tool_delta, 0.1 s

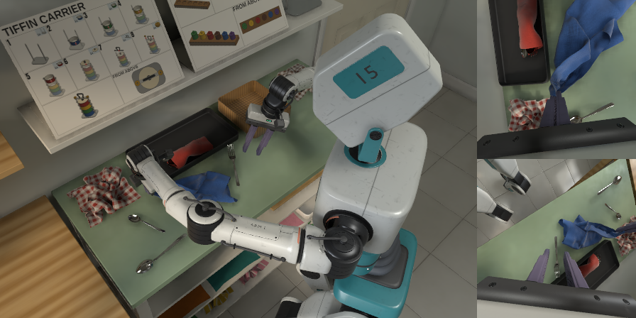R 50 1000 957, -31 95 -4, -95 -31 2, 37. L -293 1095 863, -10 94 32, 65 31 -69, 2. Base. Camera 1942, 0 74 67, 100 0 0

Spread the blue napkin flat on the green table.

R501501501501499502500 L500500499500500500501 B500500500
